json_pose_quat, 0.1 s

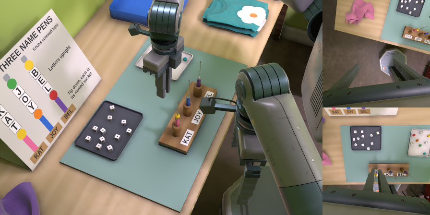R 535 -32 207, 1 0 -100, -52 -85 0, 14. L 363 300 332, 0 0 -100, 0 -100 0, 128. Base. Camera 513 771 1098, 2 -64 -77, -100 -3 0
{"right": {"position": [0.535, -0.032, 0.207], "rotation": [0.000, -0.963, 0.269, -0.004], "gripper": 0.014}, "left": {"position": [0.363, 0.300, 0.332], "rotation": [0.001, 1.000, 0.001, -0.001], "gripper": 0.128}, "base": [0.000, 0.000, 0.000]}

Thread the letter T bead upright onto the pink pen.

{"right": {"position": [0.497, -0.012, 0.223], "rotation": [-0.001, -0.985, 0.173, 0.000], "gripper": 0.010}}
